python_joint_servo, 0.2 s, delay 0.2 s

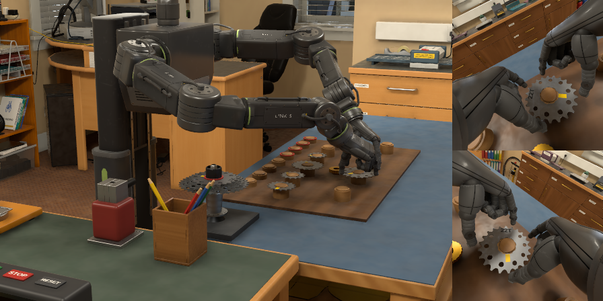R joints 75 34 -82 76 80 -45 28, 638 -85 49, -12 32 -94, 94 33 0, 49, tips 13 -3 104, 12 82 106, 5 37 62, -8 34 55, -18 33 50. L joints 93 19 -112 80 62 -38 85, 629 -18 49, -2 -34 -94, -100 5 0, 49, tips 13 3 105, 13 -81 105, 5 -36 63, -8 -34 55, -18 -33 50. Torso joints 706. Base. Camera 1077 -1746 557, -42 87 -26, 90 43 -1
right.servo_j([1.301, 0.588, -1.429, 1.325, 1.392, -0.786, 0.488])
right.gripper.move(0.049)
right.move_thumb(0.013, -0.003, 0.104)
right.move_index(0.012, 0.082, 0.106)
right.move_middle(0.005, 0.037, 0.062)
right.move_ring(-0.008, 0.034, 0.055)
right.move_little(-0.018, 0.033, 0.050)
left.servo_j([1.621, 0.323, -1.955, 1.397, 1.076, -0.670, 1.486])
left.gripper.move(0.049)
left.move_thumb(0.013, 0.003, 0.105)
left.move_index(0.013, -0.081, 0.105)
left.move_middle(0.005, -0.036, 0.063)
left.move_ring(-0.008, -0.034, 0.055)
left.move_little(-0.018, -0.033, 0.050)
torso.move(0.706)
base.move(0.000, 0.000, 0.000)

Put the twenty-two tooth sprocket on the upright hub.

right.servo_j([1.277, 0.582, -1.431, 1.310, 1.384, -0.763, 0.476])
right.move_thumb(0.013, -0.002, 0.105)
right.move_little(-0.017, 0.033, 0.050)
left.servo_j([1.591, 0.316, -1.956, 1.380, 1.043, -0.656, 1.500])
left.move_index(0.013, -0.082, 0.105)
left.move_middle(0.005, -0.036, 0.062)
left.move_little(-0.017, -0.033, 0.050)
